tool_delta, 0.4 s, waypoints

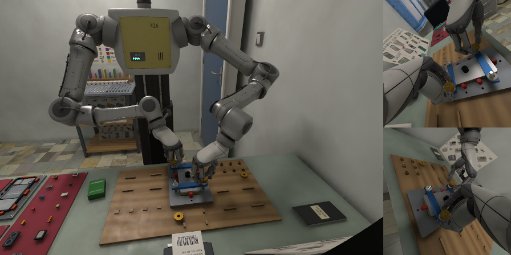R -72 461 618, -1 100 0, 71 0 -71, 25, tips 15 29 134, 26 70 136, 7 70 135, -11 43 69. L 48 462 525, 1 100 1, 92 -1 40, 25, tips 15 -29 134, 26 -71 136, 6 -71 136, -11 -43 70. Base. Camera 544, 0 45 89, 100 -1 0

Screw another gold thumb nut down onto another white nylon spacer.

R500499500500501405494t501504500i499495500m500496500r500500502 L500499499502500405492t501495500i499506500m500505500r500500501 B500500500
